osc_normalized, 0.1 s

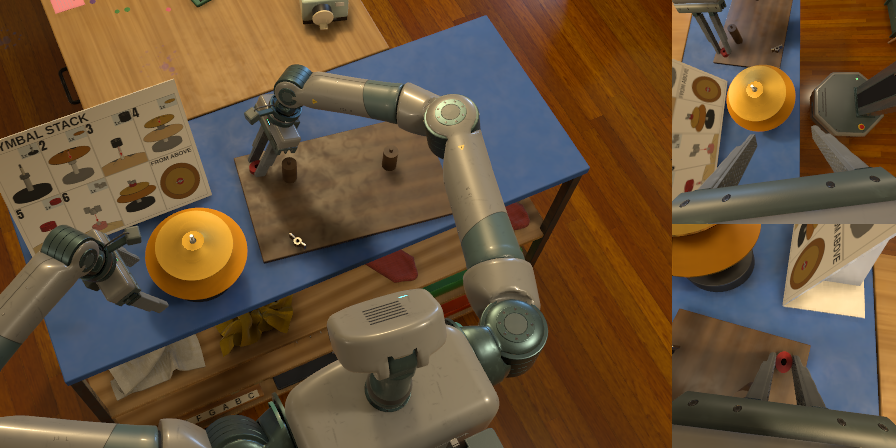R 739 -43 30, 0 37 -93, 100 0 0, 29. L 483 276 202, 6 -34 -94, -99 -17 0, 100. Base. Camera -245 254 1719, 41 -21 -89, -41 -91 2

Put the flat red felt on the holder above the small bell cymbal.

[-0.012, 0.010, 0.077, 0.005, -0.002, 0.007, 0.56, 0.000, 0.000, 0.000, 0.000, 0.000, 0.000, -0.57, 0.000, 0.000, 0.000]
